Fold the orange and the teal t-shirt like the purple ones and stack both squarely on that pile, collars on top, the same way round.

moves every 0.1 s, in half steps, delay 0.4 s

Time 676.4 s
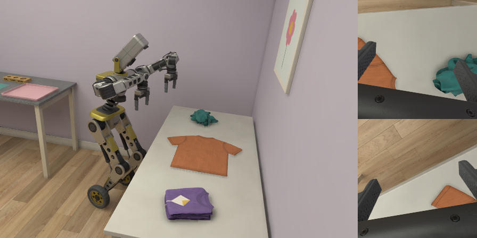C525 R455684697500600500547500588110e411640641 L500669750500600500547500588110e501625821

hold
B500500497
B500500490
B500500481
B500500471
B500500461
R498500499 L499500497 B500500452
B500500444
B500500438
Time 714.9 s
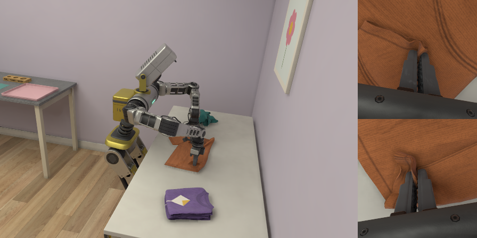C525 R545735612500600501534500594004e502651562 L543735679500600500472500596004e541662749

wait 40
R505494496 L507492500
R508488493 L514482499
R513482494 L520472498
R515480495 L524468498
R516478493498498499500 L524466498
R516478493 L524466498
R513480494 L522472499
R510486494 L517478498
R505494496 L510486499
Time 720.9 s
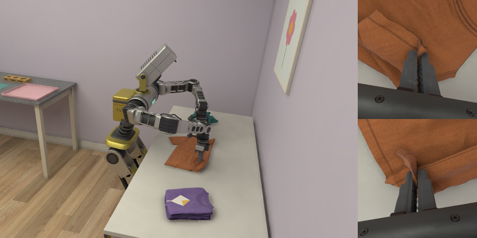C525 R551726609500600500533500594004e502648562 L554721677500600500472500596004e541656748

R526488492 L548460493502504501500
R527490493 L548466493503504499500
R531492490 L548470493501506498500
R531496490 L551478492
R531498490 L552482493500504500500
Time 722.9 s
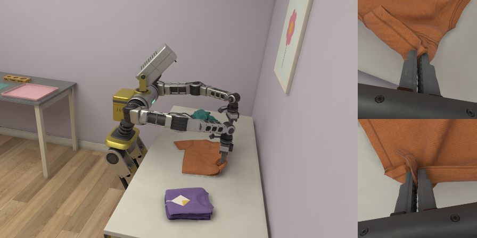C525 R582721601500600500526500597004e515652579 L601700668503600499494501600004e544650715

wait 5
R499504497 L496502502
R499506497499498502500 L490504501503496499500
R498506496 L482504499502494501500
R498508496500498500500 L476506498502494501500
R499510495500496500500 L468510495502492501500
R499510495500494500500 L462514494502490501500
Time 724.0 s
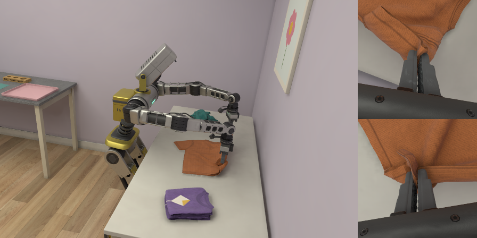C525 R583721601500600500525500597004e515652579 L601700667503600499494501600004e544650715

R498510496 L461516496501488503500
R498512496498496499500 L460520498501490503500
R499512497497496501500 L458524497501490503500
R499510497499496502500 L458526497501490503500
R497510498500496500500 L458528497500490500500
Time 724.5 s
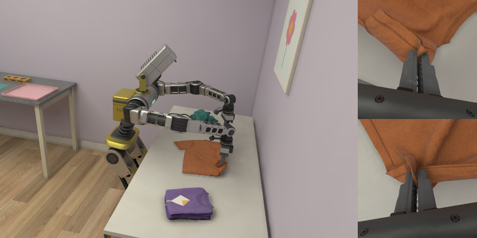C525 R582723600500600500522500598004e515654579 L592703666502600500487500599004e545650720

R495510497 L457532498500492500500e499502522
R494510499500498500500e499498497 L459536499500492500500e499508522
R496510500500496500500 L462538499500492500500e500510516
R497510501 L465538501500492500500e500510512
R495512497500498500500 L467536502500492500500e501518510
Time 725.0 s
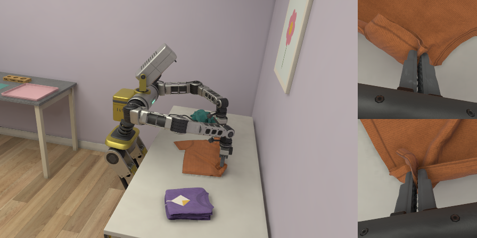C525 R582726600500600500519501598004e515655578 L581710665501600501478500597004e545652727

R497510498500498500500 L470534499499494502500e500520512
R496510500500496500500 L474534501499494502500e499512509
R496512500 L476536502500494500500e501512503
R496510500500498500500 L478534501500494500500
R496506500500498500500 L481528501500496500500
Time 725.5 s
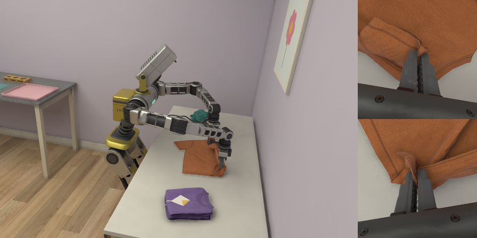C525 R580728599500600500516500599004e514655577 L571720665501600501471500596004e545655731

R496508500500498500500 L486524501502496501500
R497506501500498500500 L493516500
R497504501 L495512501500498500500
hold
L497502501
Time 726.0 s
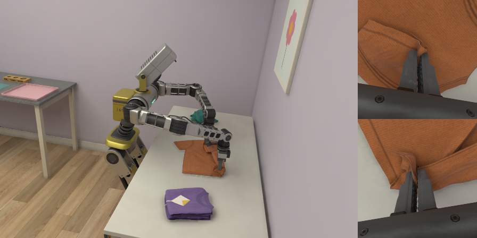C525 R579731599500600500514500599004e514656577 L565729665501600501466500594004e545659733

hold
hold
hold
hold
hold
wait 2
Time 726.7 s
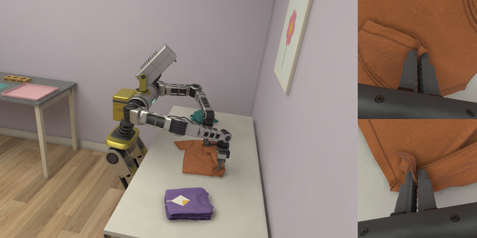C525 R579732599500600500513500599004e514656576 L564731666501600501465500594004e545660733

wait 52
R501504498 L502506501500502500500
R502506497 L502510504
R502508497 L503512506500502500500
R502508497 L505512507500504500500
R500508496501498498500 L503512506500504500500
R499508497 L504510505
R501504498500500500500 L502506504500502500500
R501502498
hold
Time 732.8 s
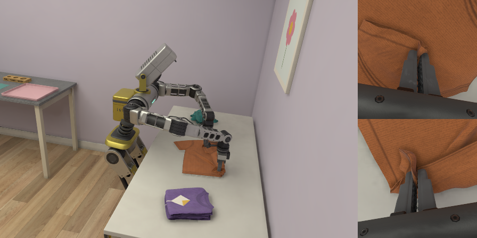C525 R579733599499600500513500599004e514657577 L565733666500600500467500594004e545661734

hold
R499500497500500500540 L500500500499500502536
R499500497498500499540 L498500499
R499502497498500499540
R500500500500500500513
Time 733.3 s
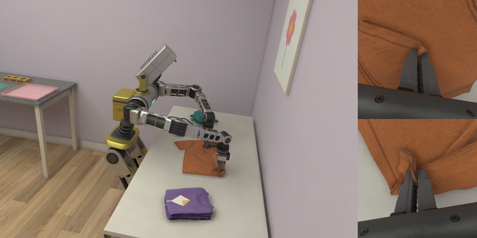C525 R579734599500600500513500599004e514658576 L566734667500600500469500595004e545662734

R500500500 L500498500
hold
R500492500500502500500 L500492500500498500500
R499482502500504500500 L500482500500496500500
R497470501500508500500 L497470501500494500500
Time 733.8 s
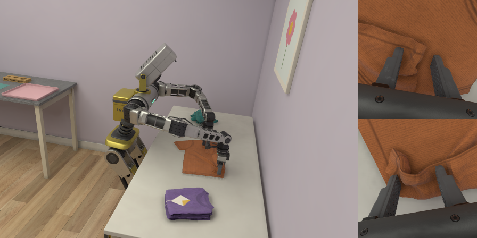C525 R579734598500600500513500599050e514658576 L565734667500600500469500595040e544662734

R493464496500512500500 L495462501500492500500
R488460493500516500500 L490460501500484500500
R484460491500520500500 L486462504500478500500
R476462489500526500500 L479462509502472501500
R467466485500528500500 L471464511502470501500
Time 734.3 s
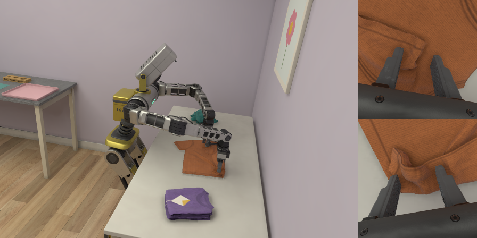C525 R578730598500600500517500598050e513656575 L565729667500600500465500594040e544660735

R458466480500528500500 L462464513500470500500
R454466480502528501500 L459468515500470500500
R459474483502522501500 L464474514500476500500
R470484487499514502500 L473482510499482502500
R483492493499508502500 L487492506
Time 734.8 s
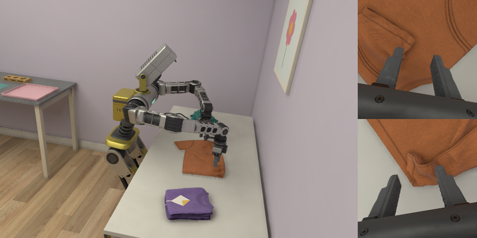C525 R572719595501600499539500592050e508649569 L559719669500600500444500583040e544655738

L496498502
hold
hold
R488500500500506500480 L487502502500494500492
R472502500500512500500 L470502504500488500500
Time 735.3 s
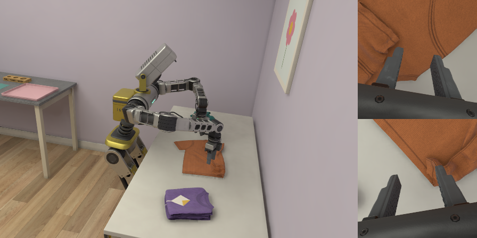C525 R564714592500600500553500585050e500645561 L552714672500600499431500573040e542651744

R455504497500520500500e469490478 L453504505503480499500e499490506
R444508498500526500500e463490472 L440508507503472499500e496490507
R440512500500530500500e461498471 L437512510500470500500
R442514501500530500500e464498475 L439514509500470500500
R444518500500530500500 L445518507500470500500
R449522501502530501500 L448522507500470500500
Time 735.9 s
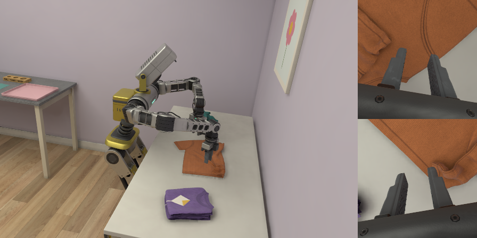C525 R558715592500600500560500580030e496644558 L546714673500600500425500566032e542651745

R453526501502528501500 L452526507499472502500
R456532500500524500500 L455532506501474503500
R461542500500524500500 L458544506502476501500
R465550501499522502500 L463552504500478500500
R472546500499516502500 L473544503500482500500
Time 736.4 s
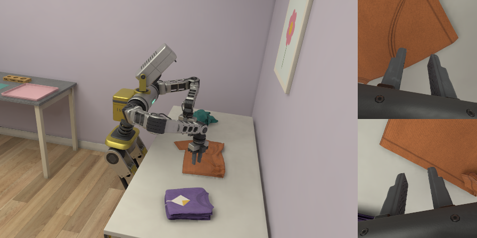C525 R543719592500600500580500560030e486644551 L530719675501600500409500542032e542651745

R483532502500510500500 L485532503500488500500
R491518499500506500500 L493516500
R497506501 L497506501
L500500500
hold
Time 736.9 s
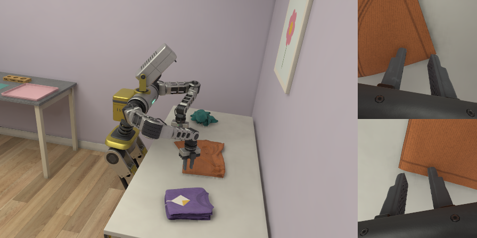C525 R533730592500600500591500542030e482648548 L520730677500600501402500522032e543658743

hold
hold
R500504500 L502504501
R500508500 L502510501
R500512500 L502512501
R498512499501500498500 L502510501
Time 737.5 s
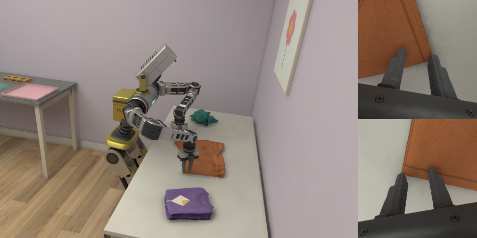C525 R531732592500600500592500540030e482649548 L519732677500600501402500520032e543660743

R498510499 L502510501
R497508501 L502510501
R500506500
L500502500
hold
